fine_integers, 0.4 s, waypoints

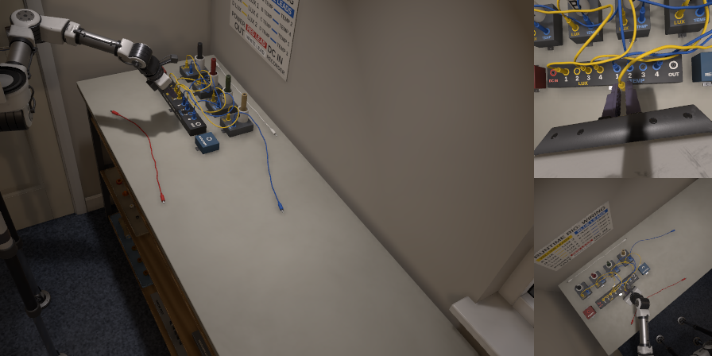R 784 163 963, 51 9 -86, 17 -99 0, 10. Base. Camera 228 -1294 2047, 42 59 -69, 86 -49 10
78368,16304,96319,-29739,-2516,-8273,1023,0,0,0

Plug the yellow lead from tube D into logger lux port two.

79791,28164,95434,-29305,-194,-11091,47,2,-1,0
